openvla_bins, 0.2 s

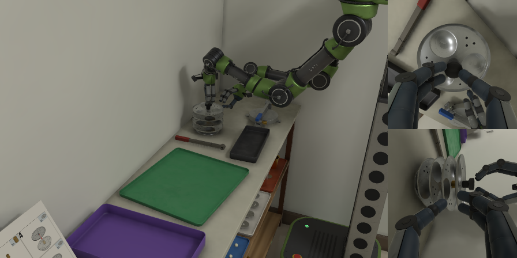R 150 -130 2159, -70 52 -49, -17 -79 -60, 16, tips 0 -17 146, 12 16 146, -12 16 147. L 69 -140 2065, -1 90 44, -22 -43 88, 19, tips 0 19 146, 12 -18 147, -12 -18 147. Base. Camera 964, 2 -89 -45

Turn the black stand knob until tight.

128 128 128 128 128 128 33 128 128 128 128 128 128 128 128 128 127 130 129 129 73 101 40 128 128 128 128 128 128 128 128 128 128 128 128
